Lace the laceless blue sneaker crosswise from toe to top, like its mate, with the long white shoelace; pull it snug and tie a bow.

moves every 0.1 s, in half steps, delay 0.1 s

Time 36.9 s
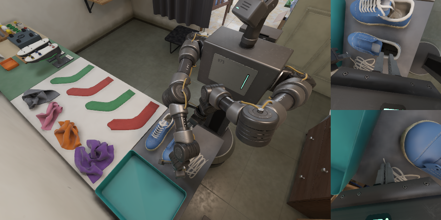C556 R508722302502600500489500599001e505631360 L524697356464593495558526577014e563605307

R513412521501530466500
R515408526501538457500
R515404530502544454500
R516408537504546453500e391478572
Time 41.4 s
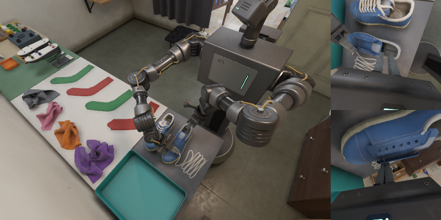C556 R508711324561577483558471576001e459645396 L524697356464593495558526577014e563605307

hold
hold
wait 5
R500500500500500500511 L502500499
L511498495
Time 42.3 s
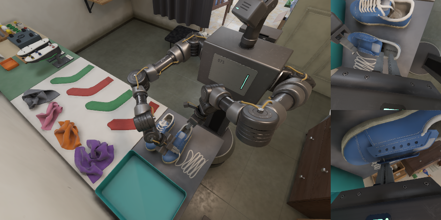C556 R508711324561577483558471576001e459645397 L524697356464593495558526577014e563605307

L521498487
L538498477
L550498466
R498496501 L561500456501496497500
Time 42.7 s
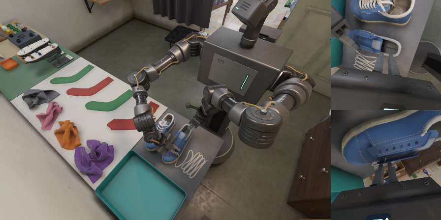C556 R508711324561577483558471576012e459645397 L527697354464593495558526577014e565605305

R496492500 L565506447504490496500e552494452
R492486502502498504500 L558514442504478491500e549500451
R491486504505496506500 L546522439507468487500e547512454
R490486507511494513500 L534532438510458484500e542524459
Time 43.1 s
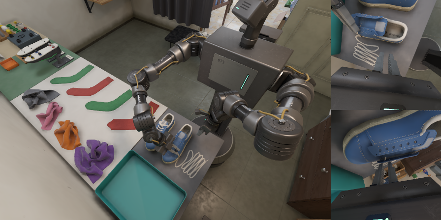C556 R507710324561577483558471576012e459644397 L539698344466594495553523582014e574604296

R491488509513494518500 L526540436512450483500e539528462
R491492509519492524500 L521542436511446481500e533530468
R493496513521490530500e538438445 L519544435513446480500e536532469
R494498514524488530500e546430439 L518544433513446480500
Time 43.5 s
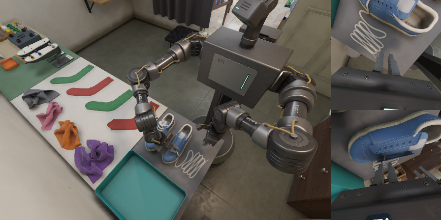C556 R505707326553585492558471576012e461637391 L545705332479598493527512596014e582609288

R494498514521488530500e552432447 L519542435513446480500
R491498518520490526500e543444456 L518538442512450483500
R490502521515492521500e532454470 L512532452509458487500
R491510522511496513500e521474485 L510524466506470490500
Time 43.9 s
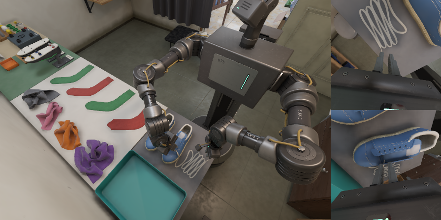C556 R504707328535593509557471577012e470624381 L548713319494600497492502600014e589615283

R493516521506496508512e506488495 L506516477503478492500
R496518515 L503508487
R496520506 L500502496
R495520498 L500500500500500500500
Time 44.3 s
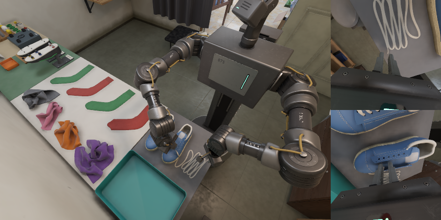C556 R502710332528595515557471577021e473621380 L550717314500600500476500597014e591618281

R495514494
R497508490
R499504489
R504502489
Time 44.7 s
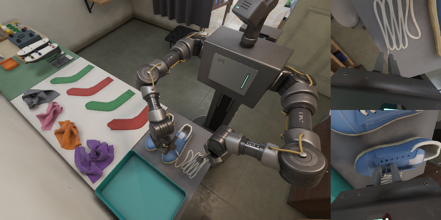C556 R502713331529595515557471577024e473623379 L550717314500600500476500597014e591618281

R506502490
R511502490
R512500492
R510500493
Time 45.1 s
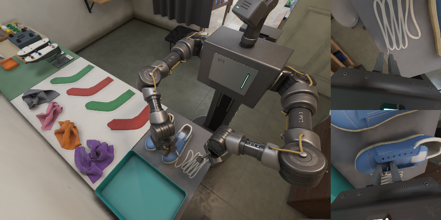C556 R503713329529595515557471577024e476624377 L550717314500600500476500597014e591618281

R507500496
hold
R502500499
hold
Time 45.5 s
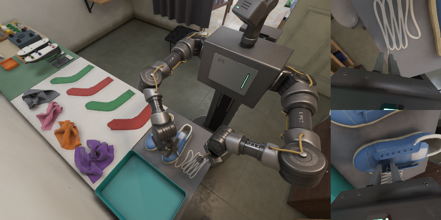C556 R504713328528595515557471577024e477624376 L550717314500600500476500597014e591618281

hold
hold
R500500500500500500476 L504512504500500500503
L511526508
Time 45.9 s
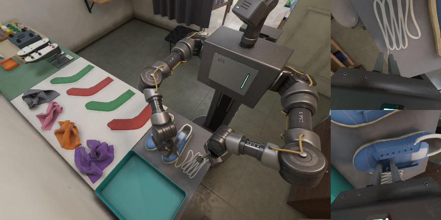C556 R504713328528595515557471577024e477624376 L550717314500600500476500597014e591618281

L517542512
L519548511
L515544508
R499500498 L507534505
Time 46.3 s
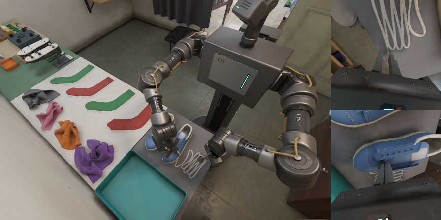C556 R504713328529595515557471577001e477624376 L552724316500600500476500597017e591624280

L502522504
L500514500
L504508496
L509504491
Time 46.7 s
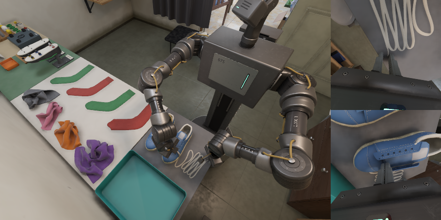C556 R504713328529595515557471577001e477624376 L553729316500600500476500597017e591628280

R498498501 L513500485
R495498503 L513498480
R490496507 L505498479
R487494509 L494500483
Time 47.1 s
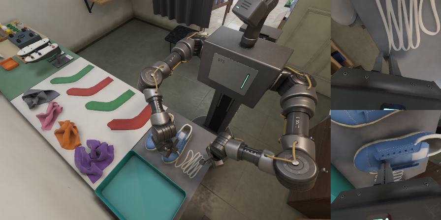C556 R504713328529595515557471577001e477624376 L555730314500600500476500597017e594629279

R483486511 L482500487
R483480511 L477500489
R489474514493500499500 L478500491
R500472518488500499500 L484500495
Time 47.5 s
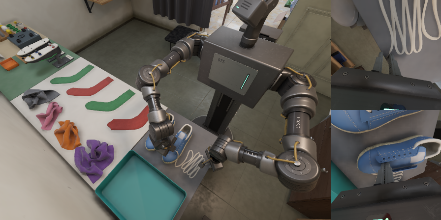C556 R501711330528595514557471577001e474622378 L553730311500600500476500597017e594629279

R509472522480502496500
R521474528473502496500
R530480532466502495500
R536480536462502495500e434508591
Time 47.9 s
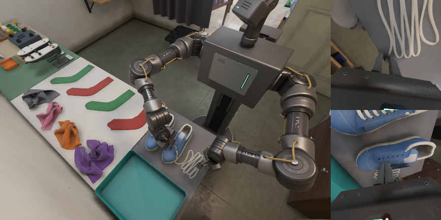C556 R502706334530595503558480579001e464620388 L551730310500600500476500597017e593629280

R537482538462502495500e443514587 Le499492503
R537480538462502495500
R539482538463502494500
R539484543468502494500
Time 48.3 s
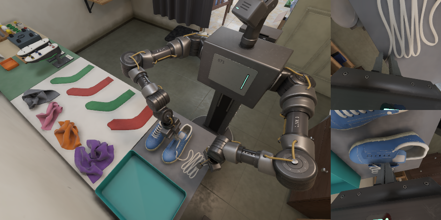C556 R509702341532592478558499581001e452623405 L551729310500600500476500597017e592628280

R541488547475500495500
R541490547480500496500
R538496546488500499500
R532498542495500498500
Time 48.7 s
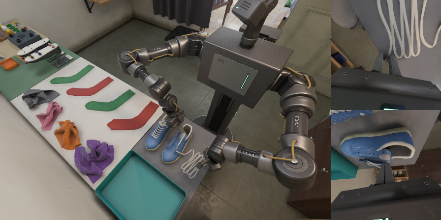C556 R516700349535585461559512580001e447628417 L551730310500600500476500597017e592628280

R525498532
R518500522e499492498
R510500511e500492496
hold
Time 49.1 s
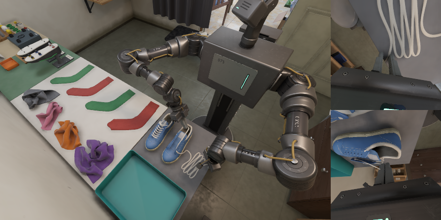C556 R521699356536584459560514579001e446629418 L551730310500600500476500597017e592628280

hold
L500500500
hold
L497500499
L491500500
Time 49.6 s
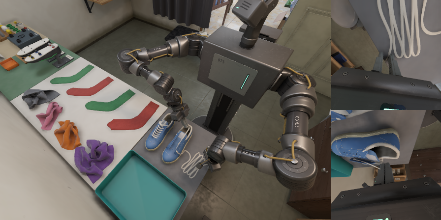C556 R522699357536584459560513579001e446628418 L551730310500600500476500597017e592628280

L487502502
L491504504
L496504504
hold
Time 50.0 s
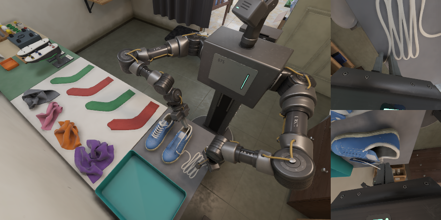C556 R522699357536584459559513579001e446628418 L549730310500600500476500597016e591628280

hold
L497504504500500500484
hold
hold
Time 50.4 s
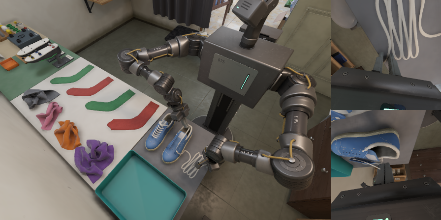C556 R522699357536584459559513579001e446628418 L549730310500600499476501597016e591628281

hold
hold
hold
hold
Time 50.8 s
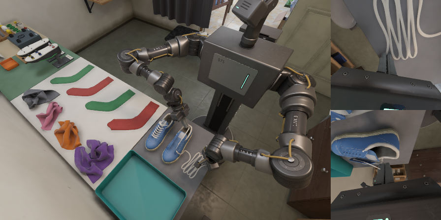C556 R522699357536584459560513579001e446628418 L549730311500600500476500597002e591628281

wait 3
L500496496
L501486497
R500500500 L498468501501502502500
L498452505502506504500
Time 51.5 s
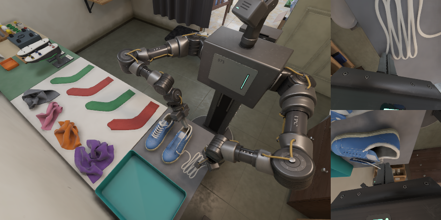C556 R522699356536584459560513579001e446628418 L549728310500600500476500597001e591627281

L493432508501514511500
L489418510502522517500
L482406513501534524500e548436485
L478400518502544530500e559438484
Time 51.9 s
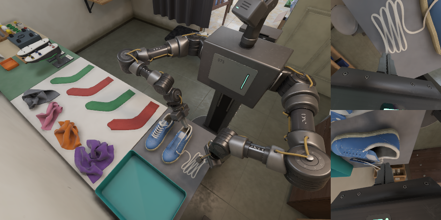C556 R522699357536584459559513579001e446628418 L547715312492600501487498599001e595619279

L473394522503552537500e569442486
L473394522504554538500
L471392523504556540500
L470394521504554540500
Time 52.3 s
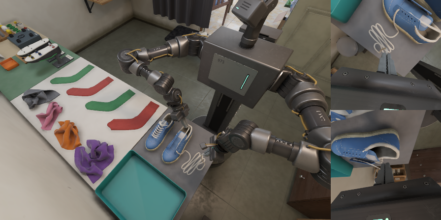C556 R522699357536584459560513579001e446628418 L542694316470595509522498598001e608608276

L465404520505550538500
L458418519507546532500
L444442517512536523500e508502498
L431464514514526515500
